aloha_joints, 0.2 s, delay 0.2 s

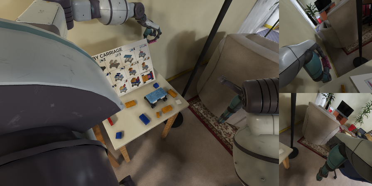R joints 56 9 -46 122 6 -115 49, 596 73 999, 0 0 -100, 100 0 0, 119, tips 21 -14 152, 30 130 154, 6 130 155. L joints 83 82 -77 72 103 -39 -20, 681 766 933, 2 0 -100, -100 4 -2, 29, tips 24 -24 134, 24 -92 136, 9 -56 78. Torso joints 498. Base. Head 58 53. Camera 142 63 1457, 31 51 -80, 85 -52 0
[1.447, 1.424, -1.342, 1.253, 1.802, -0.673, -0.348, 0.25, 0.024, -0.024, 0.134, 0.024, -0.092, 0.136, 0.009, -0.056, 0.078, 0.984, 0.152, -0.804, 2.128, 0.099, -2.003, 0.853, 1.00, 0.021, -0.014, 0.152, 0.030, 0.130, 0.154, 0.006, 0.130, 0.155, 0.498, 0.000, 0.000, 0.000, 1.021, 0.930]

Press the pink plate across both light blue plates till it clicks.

[1.575, 1.327, -1.399, 1.295, 1.598, -0.722, -0.098, 0.12, 0.025, -0.031, 0.132, 0.025, -0.085, 0.134, 0.009, -0.056, 0.078, 0.981, 0.153, -0.804, 2.127, 0.100, -2.000, 0.854, 1.00, 0.021, -0.014, 0.152, 0.030, 0.130, 0.154, 0.006, 0.130, 0.155, 0.499, 0.000, 0.000, 0.000, 1.021, 0.930]
